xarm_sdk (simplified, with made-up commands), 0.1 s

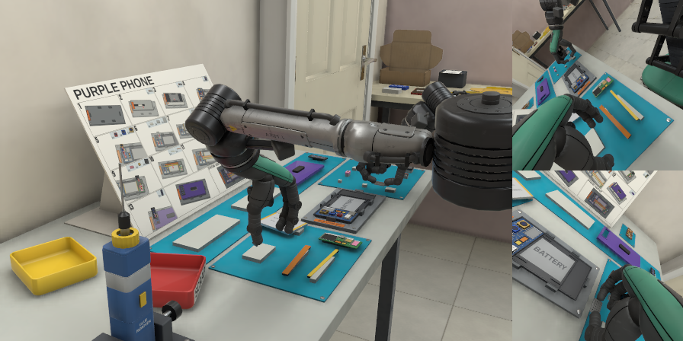R 501 -123 876, 0 1 -100, 100 0 0, 8, tips 18 30 107, 18 62 108, 6 43 69, -10 41 61, -22 40 55. L 550 297 925, 0 0 -100, 21 98 0, 49, tips 15 -15 124, 23 -79 125, 6 -79 125, -10 -40 66, -22 -39 60. Base. Camera 216 945 1263, 46 -83 -31, -87 -49 1
right.set_servo_cartesian([500.9, -123.3, 876.2, -180.0, -0.4, 90.3])
right.set_gripper_position(72)
right.move_thumb(17.7, 29.7, 107.0)
right.move_index(17.7, 62.3, 108.0)
right.move_middle(6.4, 43.2, 68.8)
right.move_ring(-9.7, 40.9, 60.9)
right.move_little(-21.6, 40.1, 54.8)
left.set_servo_cartesian([549.7, 297.2, 925.2, 179.9, 0.2, 167.7])
left.set_gripper_position(434)
left.move_thumb(15.1, -14.6, 123.9)
left.move_index(23.5, -78.7, 125.3)
left.move_middle(6.0, -78.5, 124.9)
left.move_ring(-9.8, -40.2, 66.1)
left.move_little(-21.7, -39.2, 60.0)
base.move(0.0, 0.0, 0.0)

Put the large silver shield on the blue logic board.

right.set_servo_cartesian([520.5, -69.8, 882.8, -180.1, -0.3, 90.0])
right.set_gripper_position(39)
right.move_thumb(18.1, 31.6, 105.9)
right.move_index(18.7, 58.7, 107.1)
right.move_middle(6.3, 43.2, 68.7)
right.move_ring(-9.7, 41.1, 61.6)
right.move_little(-21.3, 40.2, 54.6)
left.set_servo_cartesian([550.1, 297.7, 924.7, 179.9, 0.2, 167.7])
left.set_gripper_position(438)
left.move_thumb(15.3, -14.4, 123.9)
left.move_index(23.5, -79.3, 125.3)
left.move_middle(5.9, -78.6, 124.8)
left.move_ring(-9.8, -40.2, 65.7)
left.move_little(-21.0, -39.1, 59.9)
base.move(-0.1, 0.0, 0.0)
